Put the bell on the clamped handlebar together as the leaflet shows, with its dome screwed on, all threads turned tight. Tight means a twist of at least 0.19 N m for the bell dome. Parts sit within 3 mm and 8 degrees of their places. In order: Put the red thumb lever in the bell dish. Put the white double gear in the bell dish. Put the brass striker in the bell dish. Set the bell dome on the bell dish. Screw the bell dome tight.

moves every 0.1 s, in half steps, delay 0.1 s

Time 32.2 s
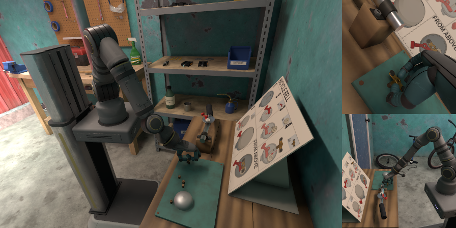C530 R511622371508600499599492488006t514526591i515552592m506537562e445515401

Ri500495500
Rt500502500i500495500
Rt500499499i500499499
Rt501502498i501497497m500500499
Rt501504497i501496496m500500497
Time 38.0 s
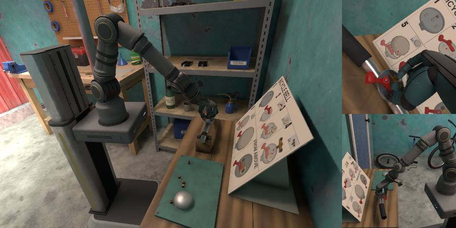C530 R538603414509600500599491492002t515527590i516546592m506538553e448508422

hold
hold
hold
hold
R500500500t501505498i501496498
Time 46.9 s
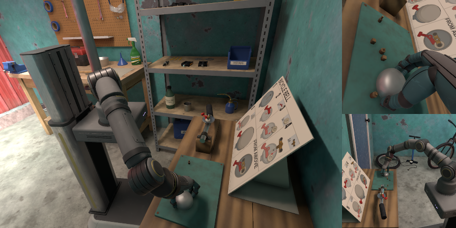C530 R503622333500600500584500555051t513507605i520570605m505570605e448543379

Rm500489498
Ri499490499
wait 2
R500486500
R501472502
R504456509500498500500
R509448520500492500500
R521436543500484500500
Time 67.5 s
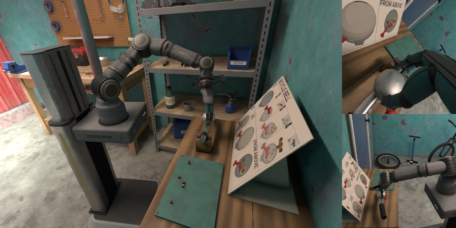C530 R537598415501600500474500403048t512508604i520569605m506569605e468531468

R501502502501612502500
R499502503501588502500
R499502503501554502500
hold
hold
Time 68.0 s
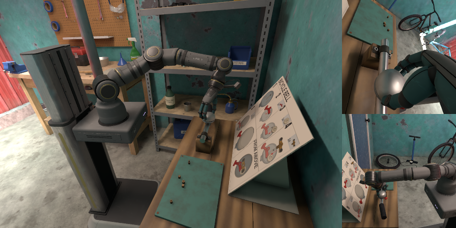C530 R537598415501600499420500440048t512509604i520569605m506569606e481543457

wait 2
R501500502t501511500i499494500m500492499
R503498503t500501500i500499500m500499500
R503494501t500499500i500501500m500501500
R501490502501494502500t500498500i500501500m500501500
R501490502501466502500t500498500i500501500m500501500
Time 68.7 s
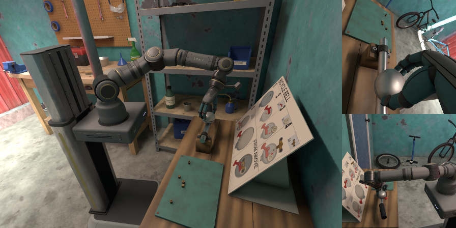C530 R537598415501600500419500441051t512508604i521571605m506572606e482544456

R501492502501432502500t500497500i500502500m500502500
R500496500500396500500t500495500i500505500m500505500
R497498499498372501500t500496500m500504499
R497498499498358501500t500498500i499503500
R498498501498352501500
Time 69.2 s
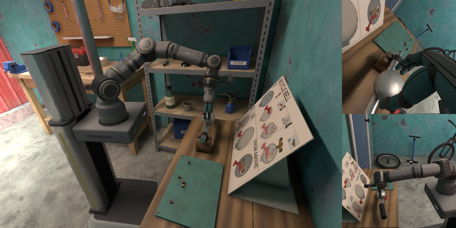C530 R537597415501600501467501406060t512503605i521575605m506576605e473535465

R498500501498352501500
R498502501498354501500
R498504501498362501500
R498504501500372500500
R499500503500386500500
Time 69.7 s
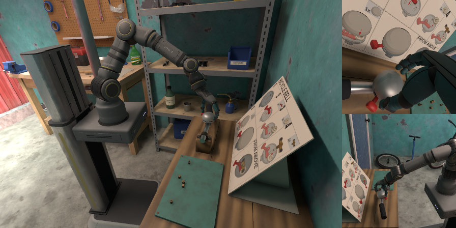C530 R537597415499600500564501423061t512503605i520576605m506576605e455515460

R500496500501400497500e467460379
R502492499501410497500
R501492497499416498500e483488407
R503492497499414498500e490498417
R504492498501408497500e501506428
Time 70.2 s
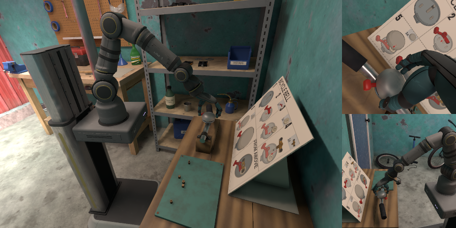C530 R537598415498600500598502482061t512503605i520576605m506576605e449506436

R504492498503400497500e512514429
R504494500503386497500
R504496500504370498500
R504498498504358498500
R503500497504354498500
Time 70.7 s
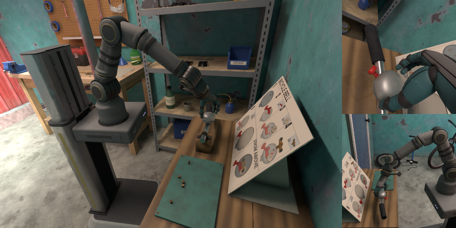C530 R537597416499600498582502558061t512503605i520576605m506576605e452510422

R500504496504364500500
R498506496503380501500
R498506496503416501500
hold
hold
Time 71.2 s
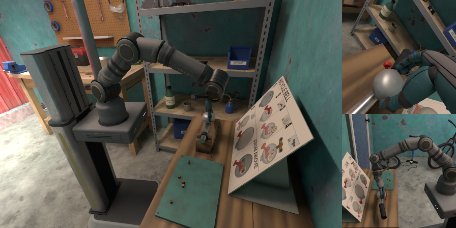C530 R537598415500600500510500599061t512503605i520576605m506576605e467523411

hold
hold
R499502498500502500500t500501500i500499500m500498500
R497504499500506500500t500505500i500495500m500495500
R497504499500508500500m500495500
R500502500500514500500t500505500i500495500m500495500
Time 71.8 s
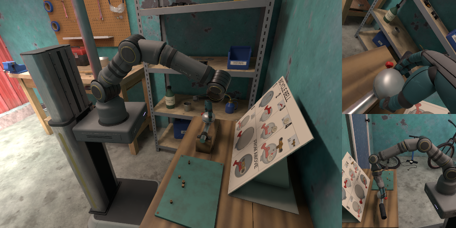C530 R537598415500600500508500600058t512504605i520575605m506575605e468525411

R500500500500536500500t500499500i500495500m500495500
R500500500500564500500i500495500m500495500
R500498500500592500500t501504500i500499500m500499500
R499498498500614500500t502514500i500497500m500497500
R499500498500626500500t502522498i499493500m500494499
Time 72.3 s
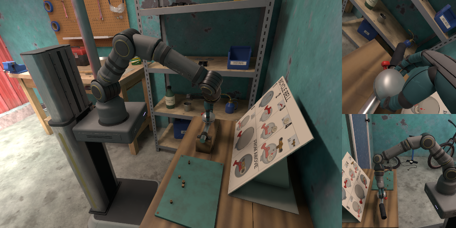C530 R537599415500600500538500592052t512504604i520569605m506569605e463519412

R499500498500630500500t503523497i499491499m500492498
R498500501500626500500t503523497i499489499m499490498
R498502501500622500500
R498502501500610500500
R499502503499596498500m500490498
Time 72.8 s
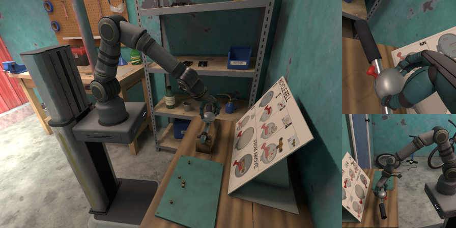C530 R537599415499600500596501526048t511508605i520569605m505569605e451508424

R501502502499584498500
R501502502500580500500e510504592
R501502502498582501500e516514602
R501502502498584501500
R501500502496594502500
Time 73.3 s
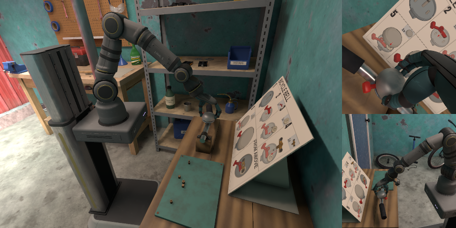C530 R537599415499600501593501463048t511509605i520570605m505570605e450507440

R503500501496608500500
R503498501496620500500
R503498501496628500500
R503500501497630499500
R503500501498632501500
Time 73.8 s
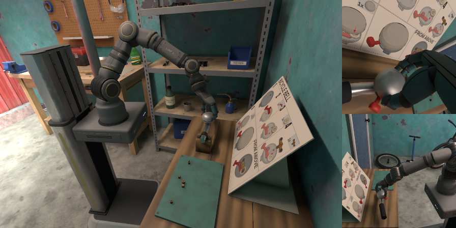C530 R537599415500600501540501408048t512508605i520570605m505569605e458519464

R503500501498632501500
R503500501499632503500
R501500502499624503500t505521497i498489499
R501500502499612503500
R501500502499588503500
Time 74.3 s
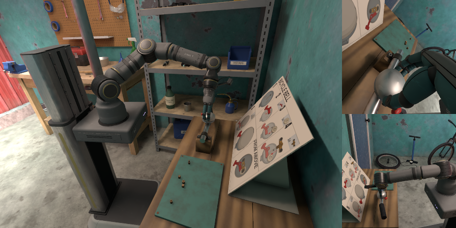C530 R537598415501600500442500419048t511509605i520570606m505569605e478541462

R500500500501554502500
hold
R500500500
hold
hold
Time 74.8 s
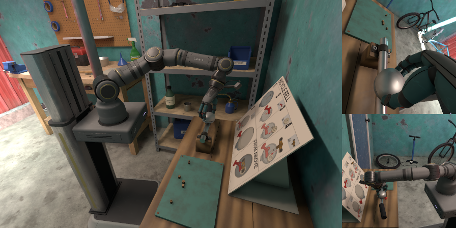C530 R537598415500600500420500440048t513509605i519570606m505569605e482544456

R502498499t501511499i500493499m500494499
R502496499t500501500i500499500m500499500
R502492499t500499500i500501500m500501500
R502490499500494500500t500498500i500501500m500501500
R500490500500468500500t500498500i500502500m500502500
R500494500500434500500t500497500i500503500m500503500
R500496500500398500500t500495500i500504500m500505500
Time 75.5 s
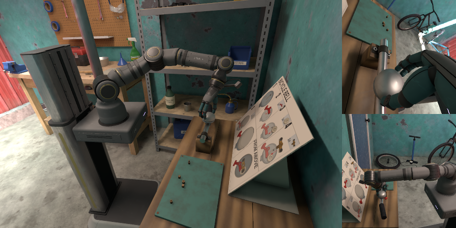C530 R537597415500600500423500437052t513507605i520572605m504571605e481543457

R499498498500372500500t500496500m501503500
R497498499498358501500m501502500e402412554
R497498499498354501500
R497500499498352501500
R497502499500354500500
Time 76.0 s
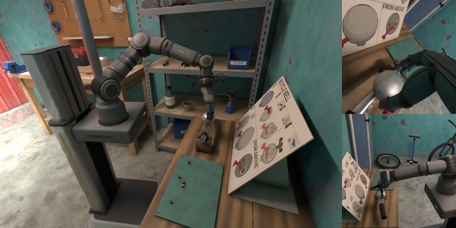C530 R537597415500600501498501400060t512503605i520576605m505576605e465528468

R498504501500362500500
R498504501502372499500
R499500503501386497500
R500496500501400497500e465458376
R502490499500412496500
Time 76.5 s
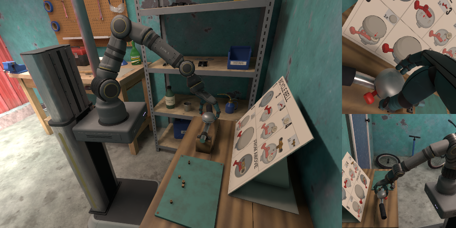C530 R537598415498600501582502442061t512502605i520576605m505576605e452509449

R501490497499418498500e481488408
R501492497501414497500e490496417
R502494499501408497500
R506494499503400497500
R506494499503386497500
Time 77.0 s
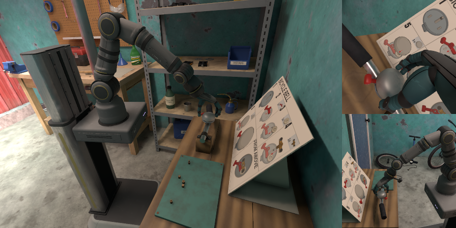C530 R536598415498600499600502502061t512502605i520576605m505576605e449507430

R504494500504370498500
R504496498504360498500
R501500497504356500500
R498504496504364500500
R498506496504380500500
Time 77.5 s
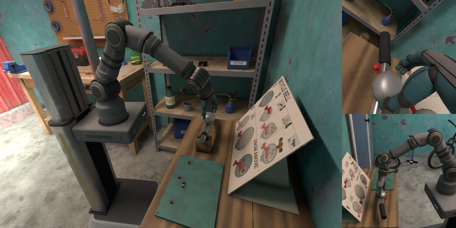C530 R537597415500600498559502580061t512502605i520576605m505576605e459514417

R498504495503416501500
hold
hold
R500500500500496500500
hold
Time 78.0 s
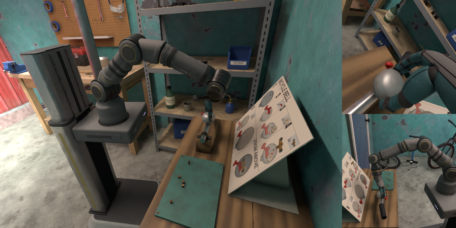C530 R537598415500600500507500600061t512502605i520576605m505576605e468525412

hold
R500502500500504500500t500503500i500496500m500496500
R500504500500506500500t500504500m500495500
R500504500500508500500i500496500m500495500
R500502500500512500500t500504500i500496500m500495500
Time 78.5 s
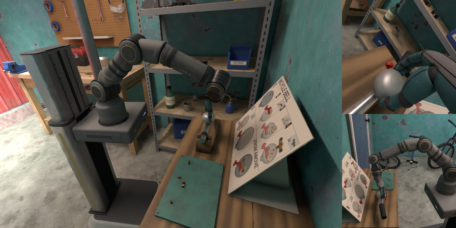C530 R537598415500600500508500600055t513505605i520572605m505572605e468525412

R500500500500534500500t500501500i500496500m500495500
R500500500500562500500t500499500i501500500m500499500
R499500498500590500500t501507500i500498500m500497499
R499500498500610500500t502516499i500494500m500494499
R499500498500620500500t502523497i499491499m500490498
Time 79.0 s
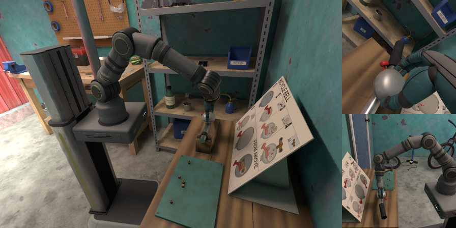C530 R537599415500600500545500590051t512506605i520570606m506569605e463519413

R498500501500624500500
R498500501500626500500t503522497i499489499m499488498
R498500501500624500500
R498502501499610498500
R498502501499596498500t504521497
